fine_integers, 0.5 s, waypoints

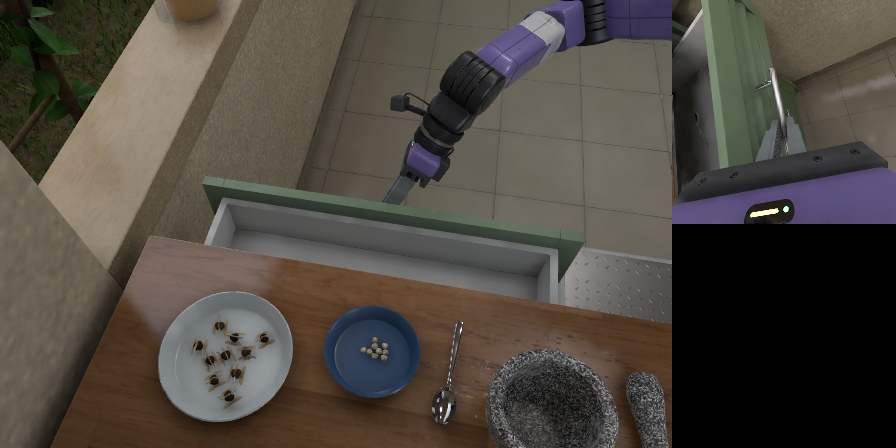R 840 138 33, 41 40 -82, 0 -90 -44, 12. Camera 772 692 837, 15 -53 -84, -98 -21 -5
84040,13764,3344,-26314,1299,-5710,1178

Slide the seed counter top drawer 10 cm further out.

84073,12651,3315,-26426,1249,-5752,2976
